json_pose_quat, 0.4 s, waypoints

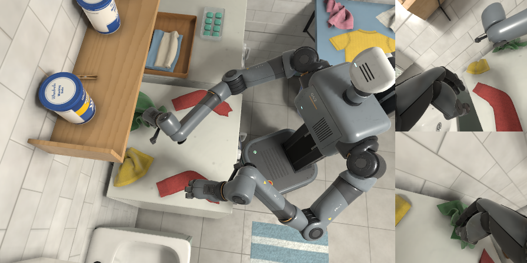R 737 -284 934, 2 -8 -100, 46 -88 8, 0, tips 18 42 122, 25 59 125, 6 58 124, -13 52 121. L 642 88 1063, 16 -6 -99, -88 44 -16, 32, tips 17 -23 123, 26 -70 124, 6 -71 124, -15 -72 121. Base. Camera 692 213 2095, -11 -31 -94, -94 34 0
{"right": {"position": [0.737, -0.284, 0.934], "rotation": [0.043, 0.970, 0.238, 0.001], "gripper": 0.000, "thumb": [0.018, 0.042, 0.122], "index": [0.025, 0.059, 0.125], "middle": [0.006, 0.058, 0.124], "ring": [-0.013, 0.052, 0.121]}, "left": {"position": [0.642, 0.088, 1.063], "rotation": [0.051, -0.526, 0.847, -0.065], "gripper": 0.032, "thumb": [0.017, -0.023, 0.123], "index": [0.026, -0.070, 0.124], "middle": [0.006, -0.071, 0.124], "ring": [-0.015, -0.072, 0.121]}, "base": [0.000, 0.000, 0.000]}

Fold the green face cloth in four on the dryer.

{"right": {"position": [0.701, -0.258, 0.980], "rotation": [0.040, 0.949, 0.313, 0.008], "thumb": [0.021, 0.065, 0.110], "index": [0.023, 0.041, 0.118], "middle": [0.006, 0.049, 0.120], "ring": [-0.013, 0.053, 0.121]}, "left": {"position": [0.627, 0.112, 1.048], "rotation": [0.040, -0.465, 0.882, -0.060], "gripper": 0.031, "thumb": [0.017, -0.024, 0.123], "index": [0.026, -0.070, 0.125], "middle": [0.006, -0.070, 0.124], "ring": [-0.015, -0.071, 0.121]}}
